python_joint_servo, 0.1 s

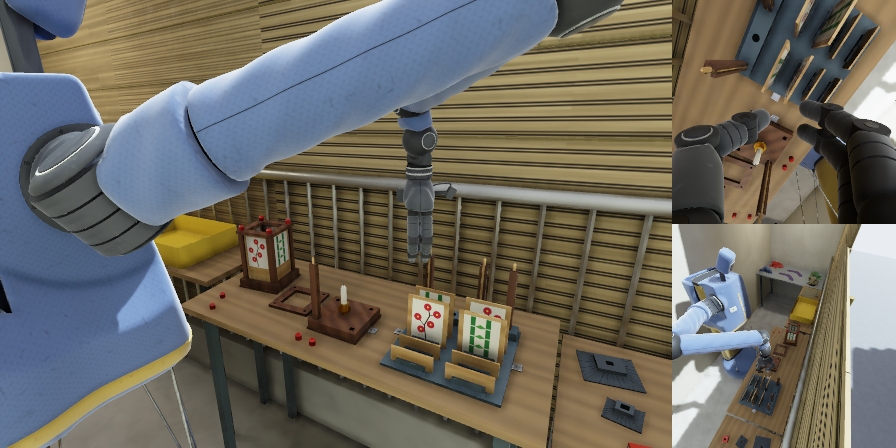R joints 124 47 -124 117 -72 16 -62, 678 -292 243, 1 0 -100, -78 -62 -1, 32, tips 0 -28 176, 15 27 178, -15 27 178. Torso joints 663. Base. Camera -55 -762 595, 67 68 -31, 70 -71 -4
arm.servo_j([2.166, 0.814, -2.169, 2.050, -1.260, 0.274, -1.082])
arm.gripper.move(0.032)
arm.move_thumb(0.000, -0.028, 0.176)
arm.move_index(0.015, 0.027, 0.178)
arm.move_middle(-0.015, 0.027, 0.178)
torso.move(0.663)
base.move(0.000, 0.000, 0.000)

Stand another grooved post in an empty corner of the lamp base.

arm.servo_j([2.153, 0.821, -2.166, 1.999, -1.275, 0.277, -0.980])
arm.move_thumb(0.000, -0.027, 0.176)
